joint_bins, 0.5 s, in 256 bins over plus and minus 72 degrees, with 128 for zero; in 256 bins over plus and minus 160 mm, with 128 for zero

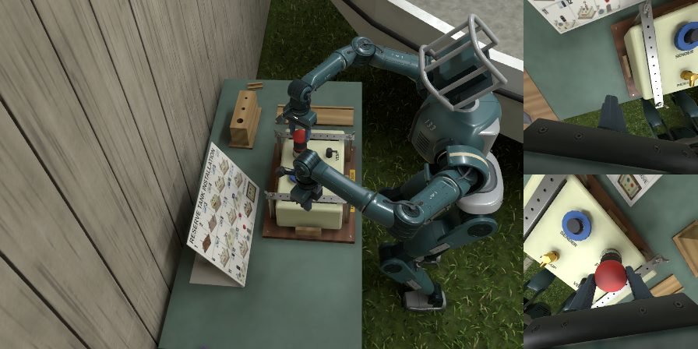R joints 109 4 -100 59 -70 92 -6, 540 -3 253, 1 0 -100, 87 -50 1, 52. L joints 120 53 -106 84 -73 100 0, 491 331 292, 0 0 -100, -51 -86 0, 0. Torso joints 307. Base. Camera 423 1245 1593, 13 -61 -78, -99 -12 -8

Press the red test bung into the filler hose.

128 128 128 128 128 128 128 162 128 128 128 128 128 128 128 0 128 128 128 128
